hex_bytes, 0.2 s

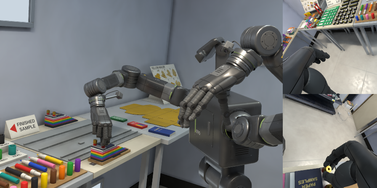R -105 464 1332, 1 100 1, 42 1 -91, 8, tips 15 35 124, 23 57 125, 7 57 126, -9 40 59, -21 40 54. L 169 202 792, 0 100 0, 95 0 31, 96, tips 15 12 123, 21 -106 124, 4 -106 125, -13 -107 122, -28 -104 102. Base. Camera 556, 2 19 98, 100 -10 0

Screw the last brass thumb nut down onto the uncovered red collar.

8068068017F37FAC5BFFF8008097F28008008007FB7F47FA8018067EF7FC80B7F17FF8057FF800800800000800800800800800800800800800800800800800800800800800800
